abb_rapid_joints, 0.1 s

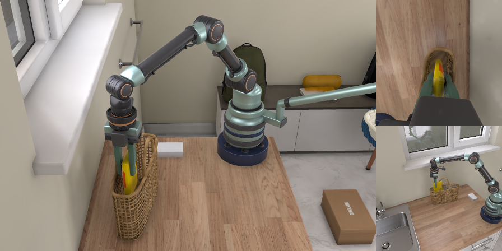R joints 5 34 71 74 -34, 501 -47 207, 1 0 -100, 48 -88 0, 21. Camera 1074 596 881, -66 -52 -54, -62 79 0
MoveAbsJ [5.3,34.0,71.2,74.4,-34.3], vmax, fine, tool0;
g_MoveTo 20.5;

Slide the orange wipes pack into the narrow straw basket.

MoveAbsJ [5.3,37.1,75.8,66.5,-34.3], vmax, fine, tool0;
g_MoveTo 11.6;
